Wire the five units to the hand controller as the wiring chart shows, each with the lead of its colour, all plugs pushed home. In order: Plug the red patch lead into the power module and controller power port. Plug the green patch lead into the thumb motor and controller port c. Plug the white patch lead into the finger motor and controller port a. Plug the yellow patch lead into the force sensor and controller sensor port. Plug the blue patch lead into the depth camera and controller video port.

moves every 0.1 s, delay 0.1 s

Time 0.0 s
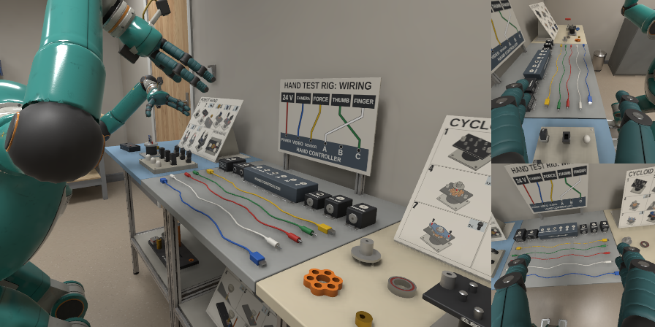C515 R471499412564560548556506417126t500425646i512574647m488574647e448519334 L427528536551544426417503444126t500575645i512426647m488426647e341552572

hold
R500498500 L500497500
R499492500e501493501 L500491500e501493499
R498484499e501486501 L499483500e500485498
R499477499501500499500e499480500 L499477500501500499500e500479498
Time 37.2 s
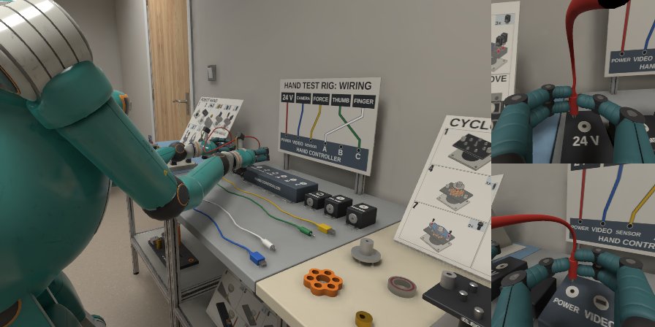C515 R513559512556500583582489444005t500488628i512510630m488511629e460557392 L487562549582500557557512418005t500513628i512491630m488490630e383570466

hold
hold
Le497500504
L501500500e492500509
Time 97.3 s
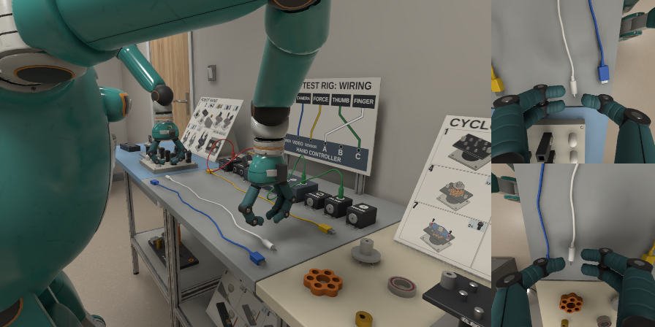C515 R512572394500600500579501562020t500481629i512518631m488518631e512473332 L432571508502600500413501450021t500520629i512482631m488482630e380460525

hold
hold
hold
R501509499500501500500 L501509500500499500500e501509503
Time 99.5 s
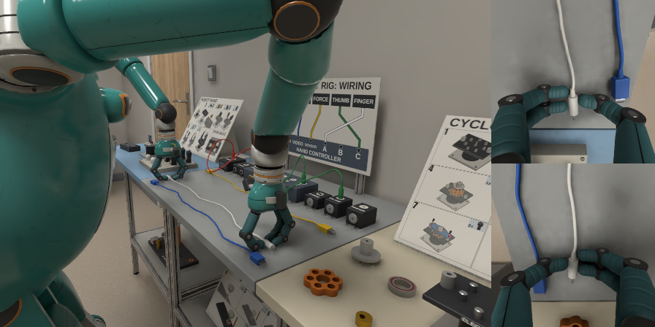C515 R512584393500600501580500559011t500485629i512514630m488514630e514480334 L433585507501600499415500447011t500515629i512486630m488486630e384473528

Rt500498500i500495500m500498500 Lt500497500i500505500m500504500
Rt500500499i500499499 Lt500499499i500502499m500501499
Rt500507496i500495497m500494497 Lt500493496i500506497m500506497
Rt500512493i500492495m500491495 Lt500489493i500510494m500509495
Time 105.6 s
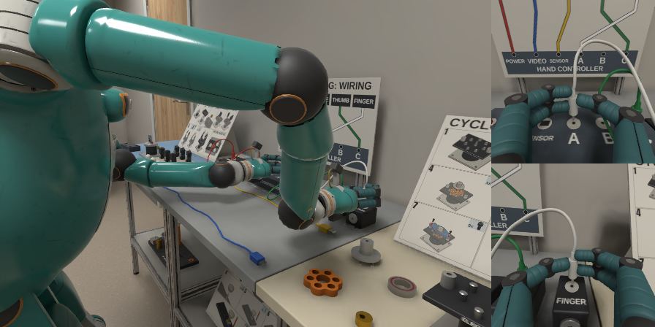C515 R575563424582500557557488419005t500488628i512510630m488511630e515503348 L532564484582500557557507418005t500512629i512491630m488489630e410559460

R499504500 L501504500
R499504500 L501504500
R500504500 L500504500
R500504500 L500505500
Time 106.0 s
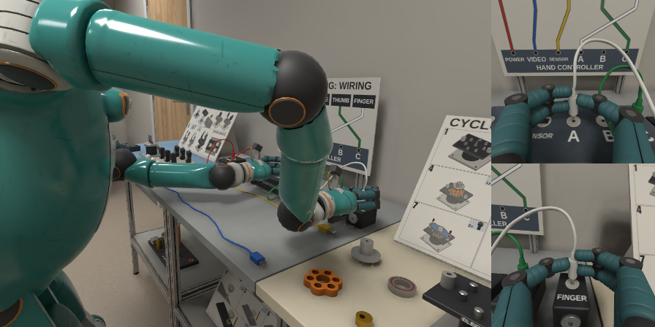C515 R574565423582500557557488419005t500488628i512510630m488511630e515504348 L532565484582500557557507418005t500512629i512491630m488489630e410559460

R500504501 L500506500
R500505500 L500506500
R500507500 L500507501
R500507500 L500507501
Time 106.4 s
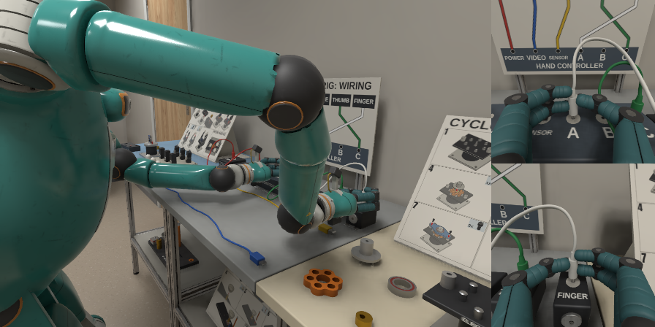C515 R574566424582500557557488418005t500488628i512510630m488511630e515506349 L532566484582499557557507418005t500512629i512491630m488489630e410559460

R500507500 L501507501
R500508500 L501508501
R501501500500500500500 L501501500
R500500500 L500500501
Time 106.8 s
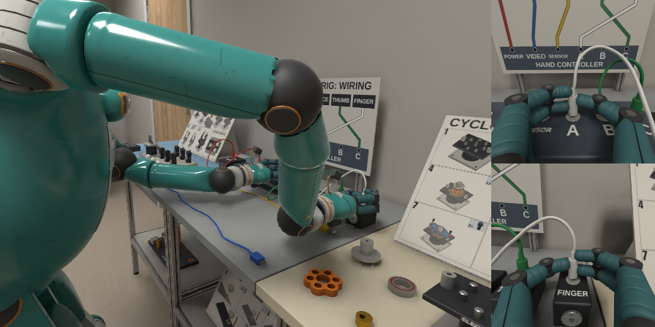C515 R574567424582499557557488418005t500488628i512510630m488511630e514507349 L532567484582499557556507418005t500512629i512491630m488489630e411558460

hold
hold
hold
hold
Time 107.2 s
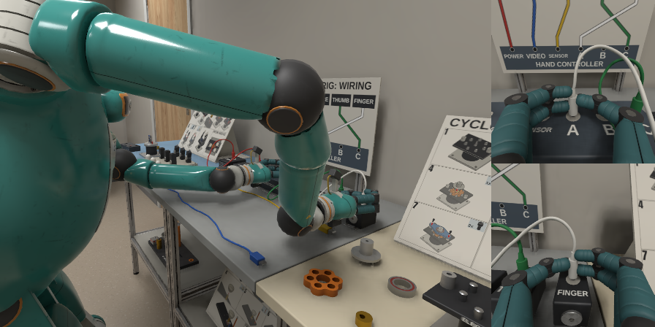C515 R574567424582499557557488418005t500488628i512510630m488511630e515507349 L532567484582500557556507418005t500512629i512491630m488489630e410559460

R500501500499500500500t500512493i500490495m500489495 Lt500487492i500511494m500511494
R500501500498500502500 L500501501
R500502499498500503500 L500503501
R500504499498500503500 L500504501
R500506499498500503500i500489494m500488493 L500506501
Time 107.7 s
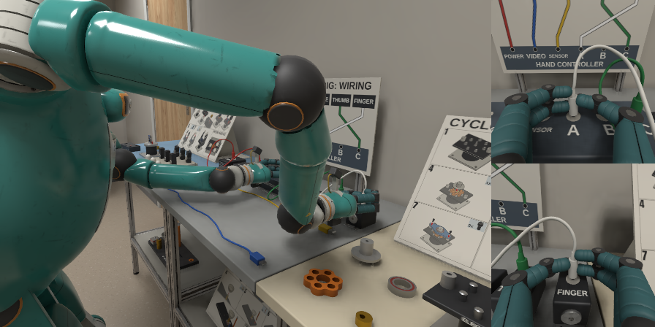C515 R574567423582502557557488419005t500488628i512510630m488511631e515505348 L532567484582500557556507418005t500512629i512491630m488489630e410559460

R500508500 L500508501
R500510500 L500510501
R500512499 L500512501
R500513499 L500513501
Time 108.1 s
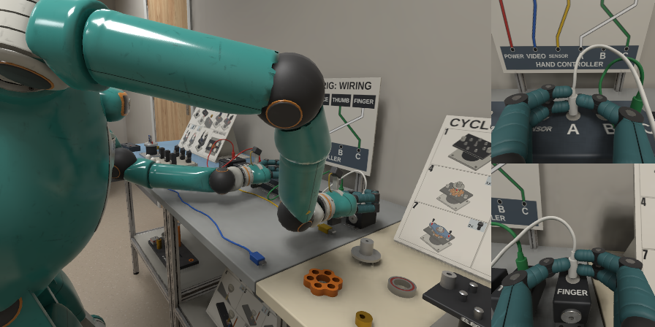C515 R574567423582504557557488419005t500488628i512510630m488511631e515505348 L532568484582499557556507418005t500512629i512491630m488489630e411558460

R500514499 L501512502
R500512500 L501513502
R500514500 L501515502
R502502501500500501500 L502502501500500501500
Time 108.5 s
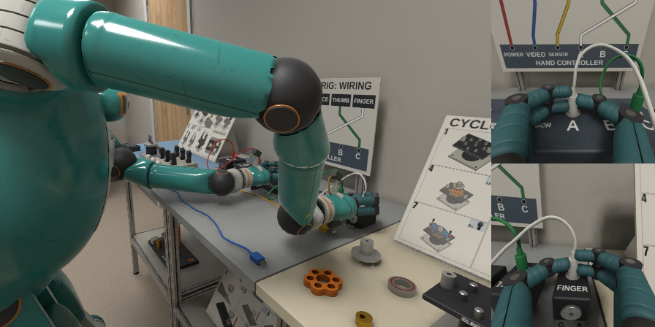C515 R574568423582504557557488419005t500488628i512510630m488511631e515507349 L532569483583498556556507418005t500512629i512491630m488489630e411558460

R501502500499500502500
hold
hold
hold
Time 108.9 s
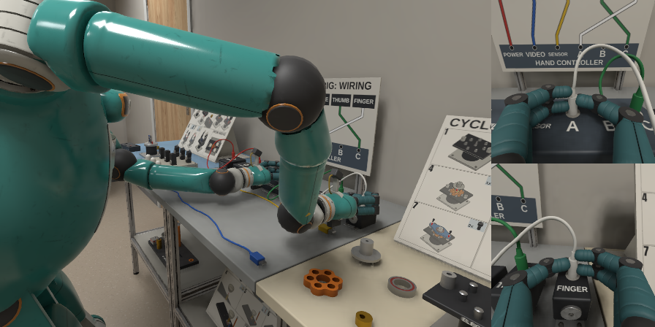C515 R574568423582505557557488419005t500488628i512510630m488511631e515506348 L532569483583499556556507418005t500512629i512491630m488489631e411559460

hold
R500502500499499500500m500489494 L500502502500499501500m500512494
R499501499t500508495i500494496m500493495 L499501501t500492495i500506496m500507496
R495501497t500499499i500503499m500502498 L495501498t500502499i500497499m500499499
R490500493t500492501i500509501m500508500 L490500495t500508502i500491500m500493500
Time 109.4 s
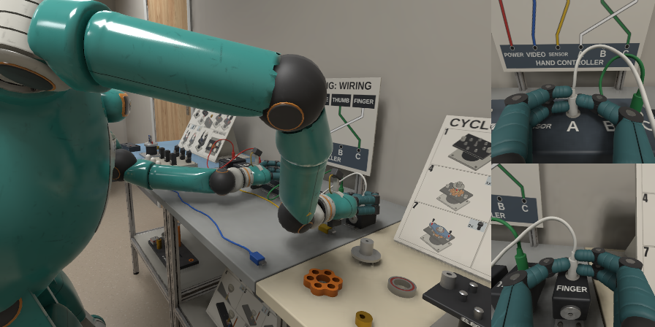C515 R574568423582506557558488419005t500488629i512510630m488511631e515505347 L532569483582500557557508418005t500512629i512491630m488489631e410559459

R485498489500500501500t500491501i500510501m500509500 L485499492499500499500t500509502i500490501m500492500
R482495487501500502500i500508501e500490488 L480496490499501498500t500508501i500491501m500492501
R480490486501498505500i500504500 L474493493497502496500t500503499i500496500m500496500
R479486485501496509500t500499500i500501500m500501500 L468489499495503493500
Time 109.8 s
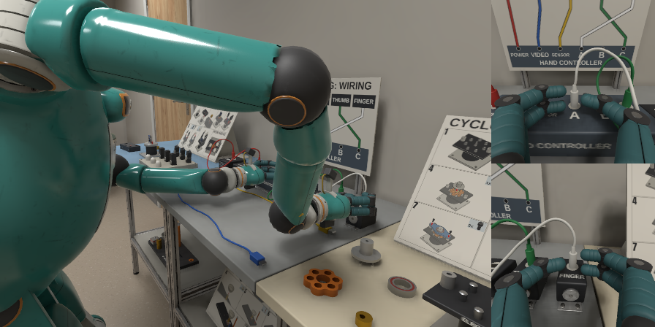C515 R568567419582507557558489419021t500480629i512519631m488519630e515503343 L526567480582499557557506418021t500520631i512482631m488482631e404563458

R477482483501495511500 L458484508495503491500e457515510
R475480482501495512500 L450480517496502490500e450514515
R476478483500494512500 L446479526498500490500e448510516
R477480483500494511500 L444479532499498491500e448507516
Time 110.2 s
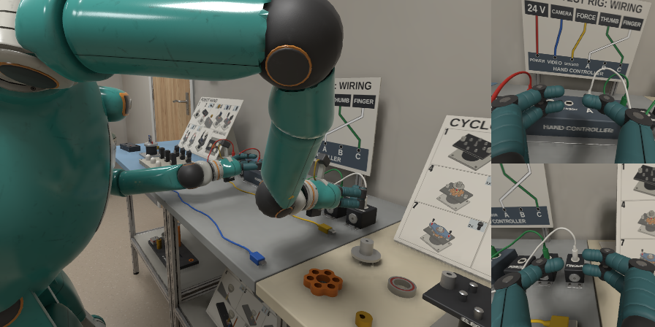C515 R558559412576518563564500423024t500479629i512520631m488520631e513490329 L509560483584493554553493416023t500521629i512481630m488480630e385570461

R480479485501495508500 L445478534499497491500
R481481486500495507500 L447480533499495492500
R483483487500496506500 L455481528499494493500
R485486488501497505500 L462485523499494494500
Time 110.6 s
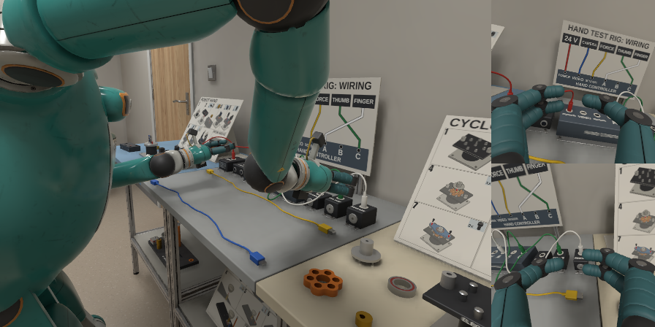C515 R548550405568528568569509428024t500479629i512520631m488520631e507479315 L484550498580484558555485418023t500521629i512481630m488480630e363571466

R487489491501498503500 L470488517499494495500
R490491493501498502500 L477491512499495496500
R495496496 L487496507
R499499499 L496499502
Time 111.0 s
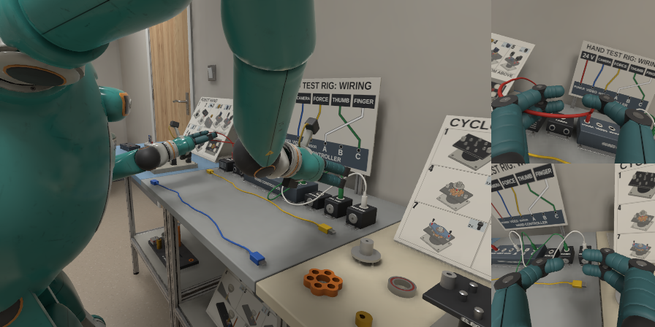C515 R543545401564530571570513430024t500479629i512520631m488520631e501475307 L471545505575480563560479423023t500521629i512481630m488480630e353571466

hold
hold
hold
Lt500500501i500500501m500500501
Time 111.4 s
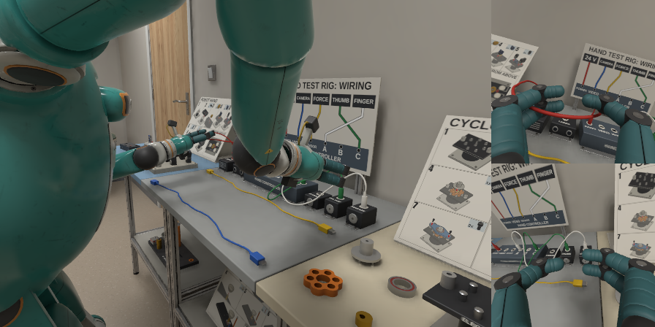C515 R542544401563530571571514431024t500479629i512520631m488520631e501475306 L469544506573479565561479424023t500521629i512481630m488480630e353571466

L500501500t500506506i500494506m500494506
Lt500522515i500477515m500477515
Lt500537517i500458516m500458516
Lt500546510i500453510m500453510
Li500467502m500467502
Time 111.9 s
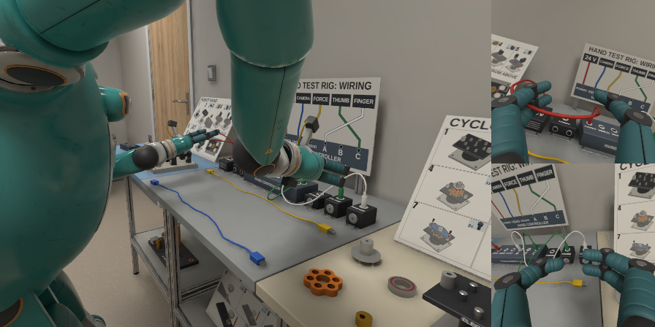C515 R542544401563530571571514431024t500479629i512520631m488520631e501475306 L469544506573479565561479424079t500547646i512451647m488451647e353571466

Lt500520498m500484498
Li500495499m500495499
hold
hold
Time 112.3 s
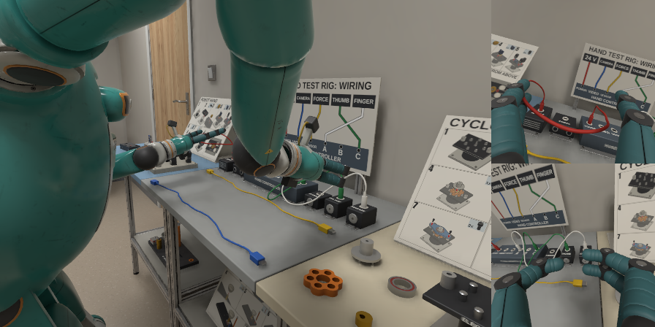C515 R542544401563530571571514431024t500479629i512520631m488520631e501475306 L469544506573479565561479424126t500575646i512427647m488426647e353571466

Rt500495505i500505505m500505505
Rt500481515i500520515m500520515
Rt500463517i500540517m500540517
Rt500454511i500546511m500546511
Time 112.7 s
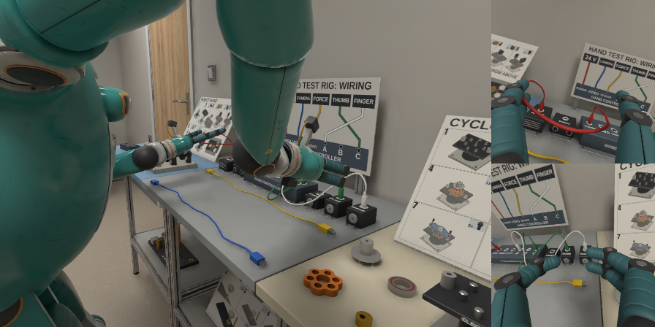C515 R542544401563530571571514431045t500468639i512531641m488531641e501475306 L469544506573479565561479424126t500575645i512426647m488426647e353571466

Rt500466503i500531503m500531503
Rt500481499i500515499m500515499
Rt500492498i500508498m500508498
hold
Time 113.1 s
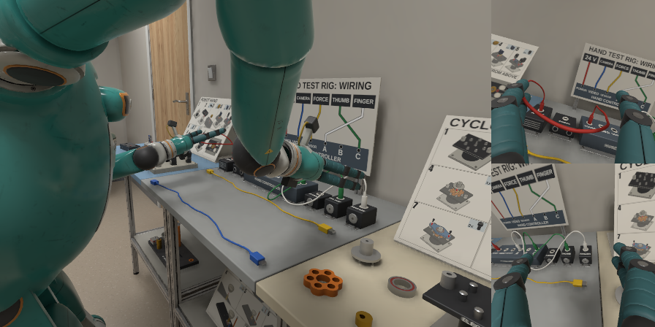C515 R542544401563530571571514431124t500428647i512569648m488569648e501475306 L469544506573479565561479424126t500575645i512426647m488426647e353571466

Rt500502499i500499499m500499499 L499500499t500497500i500503500m500504500
R498500499498497500500t500511500i500489500m500489500 L493502494t500488500i500512500m500512500
R497500498496494499500t500512500 L485505487t500488500
R497501497493490498500t500511499i500490499m500489499 L478506481t500490499i500510499m500510499
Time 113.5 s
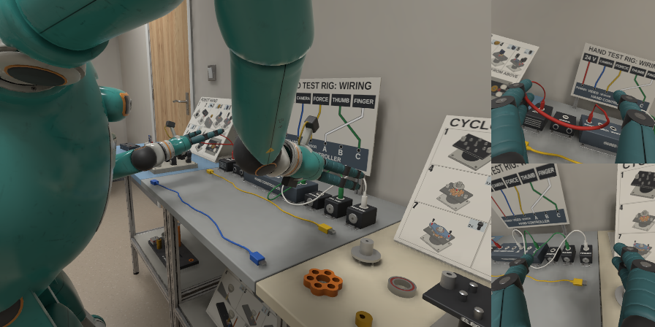C515 R542544401561532572573513433116t500433646i512566647m488566647e500474306 L467545504574479564561478424117t500568646i512434647m488434648e351571465

R496502497490486497500t500507499i500490499m500490499 L474507479t500493499i500510499m500510499
R497502499488484496500t500506500i500490500m500489500 L475504487497506505500t500494500i500511500m500511500e465490503
R498503501486482495500t500505500i500488500m500488500 L478500498494513510500t500494500i500512500m500511500e460481529
R499503501486482494500t500506500i500488500m500488500 L482498505493517513500t500494500i500512500m500512500e461469555
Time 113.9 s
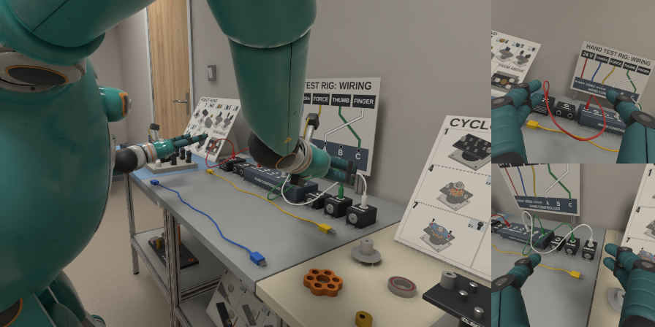C515 R540545400547540578586499449094t500442646i512554647m488553647e497472302 L457547497578485561557479421095t500558645i512446647m488446647e339569461

R499503501487484495500t500507500i500488500m500488500 L486498507494519516500t500493500i500512500m500511500e466455573
R500503501488486495500t500508500i500488500m500488500 L489498506494520517500t500492500i500512500m500512500e473443576
R500503502488487495500t500509500i500488500m500488500 L490500506494520518500t500491500i500512500m500512500e479430573
R500503502489488496500t500509500i500488500m500488500 L491501506496519517500t500491500i500512500m500512500e488423565
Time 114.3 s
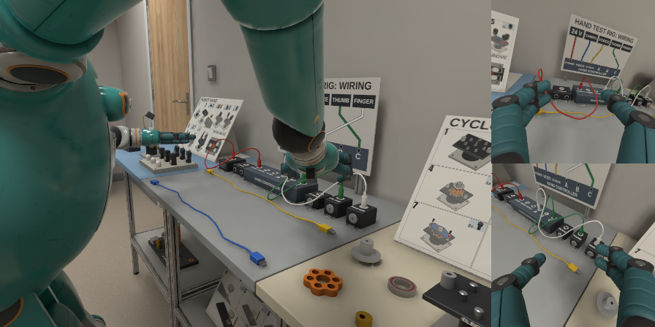C515 R539547400532553579595483472071t500451646i512540647m488539647e496470301 L450547500593510536538482409073t500550645i512460647m488460647e324550489

R500502502491490497500t500509500i500488500m500488500 L494501505498516514500t500491500i500512500m500512500e499419557
R500504500492492498500t500509500i500488500m500488500 L495503504498513513500t500491500i500512500m500512500e510415549
R500501502493492497500t500512500i500489500m500494500 L496502504499512512500t500488500i500511500m500511500e515416538
R500502502493493498500t500512500i500495500m500495500 L496502505500511511500t500488500i500505500m500506500e516431523
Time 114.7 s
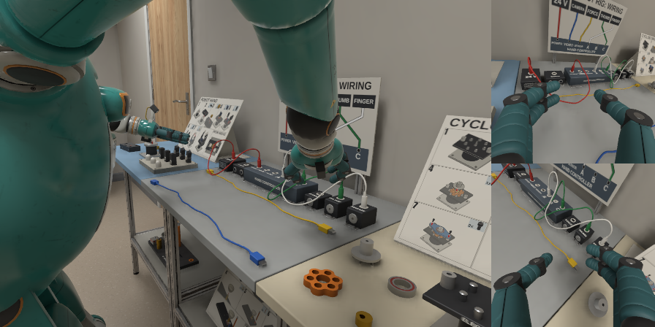C515 R539548401525561575596476487050t500460646i512528647m488527647e497471302 L448548502594528516521484404051t500541645i512472647m488472647e322516514

R500501502494494498500t500512500i500496500m500496500 L496502505500510510500t500488500i500504500m500504500e514445513
R500501501495495498500t500506500i500499500m500499500 L496502504500509509500t500488500m500502500e514453508
R501501501495495498500t500506498i500493498m500493498e501498502 L497501504500509509500t500497499i500505499m500505499e515457505
R501502501495495498500t500505500i500499500m500499500 L498501504501508508500t500498500i500501500m500501500
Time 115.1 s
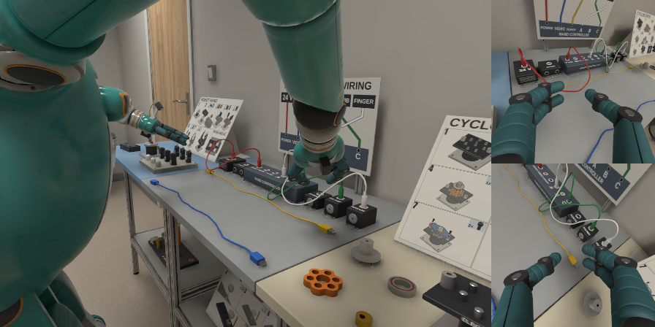C515 R539549401520568571596472500031t500473646i512521647m488522647e498471303 L446549504590544501507486401029t500525646i512479647m488479647e329490521

R500502501496496499500t500507498i500495498m500495498 L498501503501506506500t500496499i500503499m500503499
R500498501498498499500t500501501i500502501m500502501 L498499503501505504500t500489497i500506498m500507498
R500501500498498499500t500502500i500499500m500498500 L498501502501504504500t500499500i500499500m500499500
R500501500497498499500t500506498i500496499m500495499 L499501502501504504500t500501501i500497501
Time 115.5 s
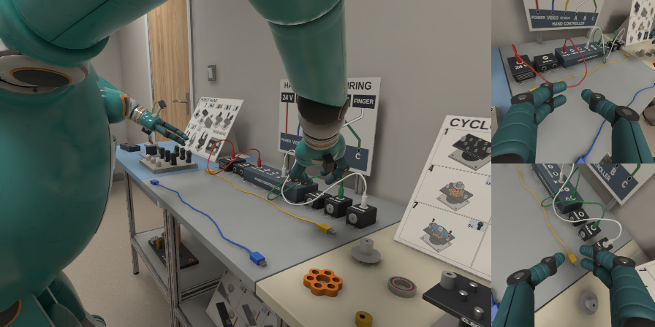C515 R539550402517571568595470507023t500478645i512518646m488519646e499471305 L445549505586551493500488401018t500519644i512484645m488484645e333479522

R500501501497498499500t500500501i500502500m500501500 L500501502500504504500t500503502
R500501501498497499500t500499501m500503501 L499501502500504504500
R500501501498497500500i500504501 L499501502501504504500
R500501501498498500500 L499501501501504504500
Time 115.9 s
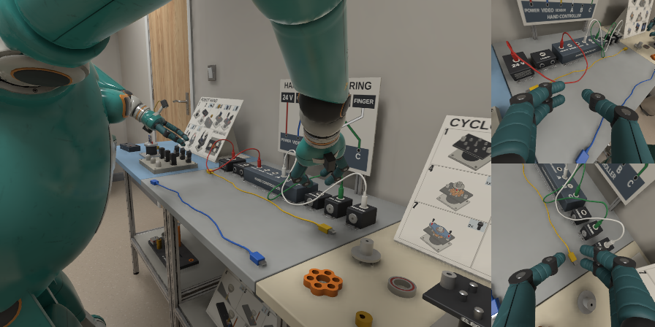C515 R539550402516573566594469512022t500479645i512519646m488519646e500471306 L445550506582556488494488401024t500522646i512480647m488480646e336474522

R500501501497498499500 L500501500500504504500
R500501500497498499500 L499501502501504504500
R501501501497497499500 L499502502501506505500
R501501501496496499500 L499502502502507506500
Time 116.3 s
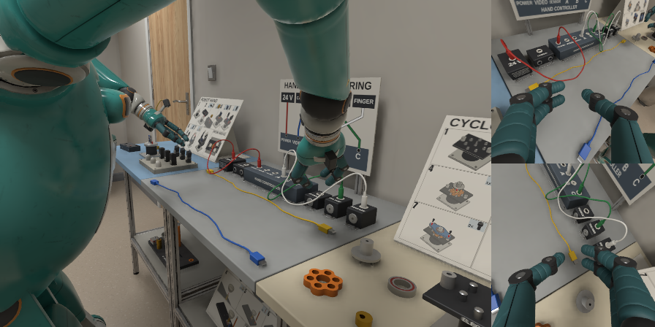C515 R539551402514576564594469516024t500479646i512520646m488520647e500471307 L444550506578561484488489401024t500521646i512480647m488480646e340468522

R500501502496496498500 L499502503502508507500
R500502501495496498500 L499502503502508507500
R500502501495496499500 L499503503503507507500
R501502502494495498500 L499503505504510509500
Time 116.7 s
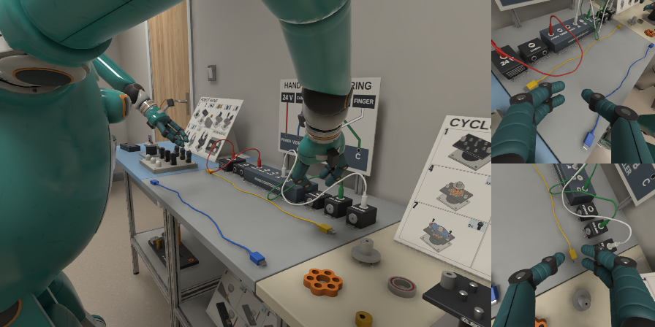C515 R539551402512580559592468524024t500479646i512520646m488520647e502471309 L443551507569569477478490403024t500521646i512480647m488480646e346462522

R501503503491492497500 L499504507507516513500e521492503
R501505504488490497500 L499506508510520516500e526494504
R502506505487489497500 L500507509511521517500e530496505
R501509505487489497500e508501512 L501509509512521517500e531501505
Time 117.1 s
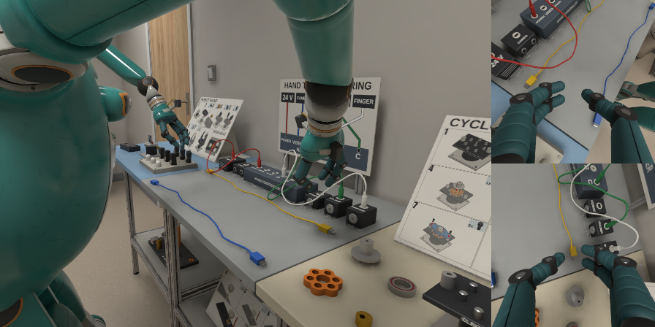C515 R539553404509587548586469540024t500479646i512520646m488520647e504470314 L442553510547584472456494410024t500521646i512480647m488480646e353459523

R502505505487490497500e510500522 L503506509514521515500e530504504
R503506505487491498500e510497526 L503507509515521514500e530505503
R502508507487492498500 L505510509515521513500e534505502
R503512506485492499500 L508513510516521512500
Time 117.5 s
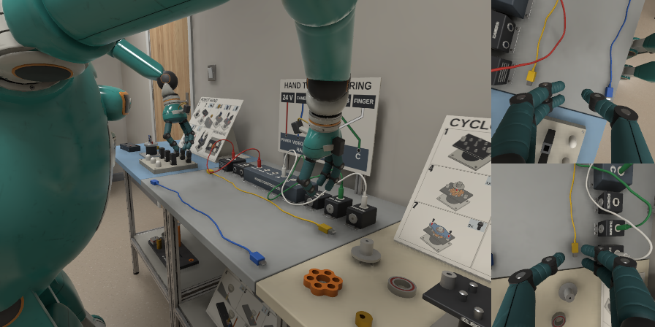C515 R540556405506595532578475558024t500479646i512520646m488520647e509470324 L443557514518596480431498428024t500521646i512480647m488480646e367460525

R505510508485493499500 L512512512517521510500
R506512509485495501500 L519514515514517508500
R508518511484498503500 L529519518508509504500
R509520511486501504500 L535520519503503501500
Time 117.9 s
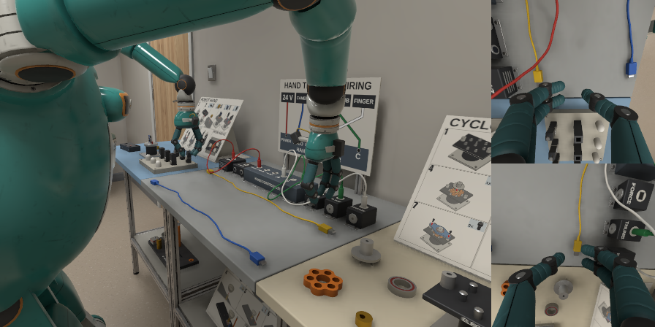C515 R543562408503599510572491568024t500479646i512520646m488520647e514472338 L449563521500600499414500449024t500521646i512480647m488480646e384461524

R508516509493502503500 L534516516
R507512505498502501500 L530511511e527515493
R505509503 L524507507e523511493
R503506502 L517505505
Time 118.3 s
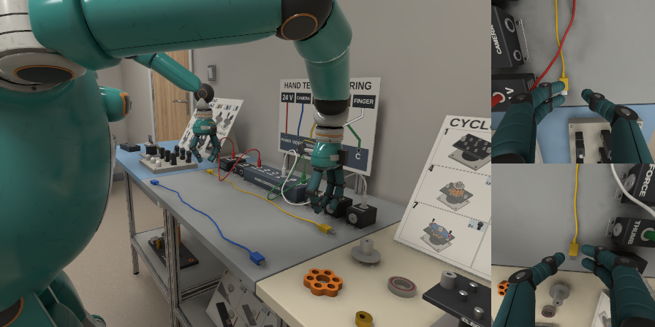C515 R546568411500600500574500567024t500479646i512520646m488520647e516477352 L463569527500600500413500450024t500521646i512480647m488480646e399470522

R501504501 L508504503
hold
hold
R500500500
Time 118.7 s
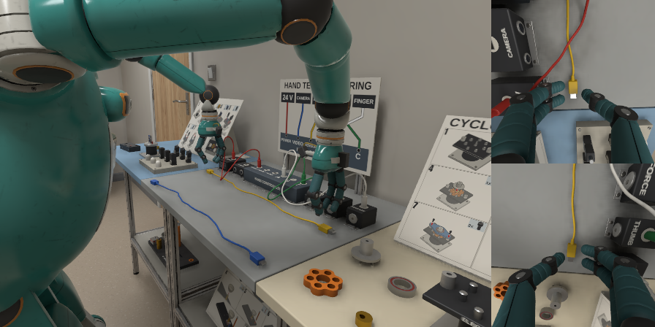C515 R547569412500600500574500567024t500479646i512520646m488520647e516478353 L467570528500600500413500450024t500521646i512480647m488480646e403472521

hold
hold
hold
R500509499500501500500 L499509501500503501500
R500519498500503500500 L499518502500506501500
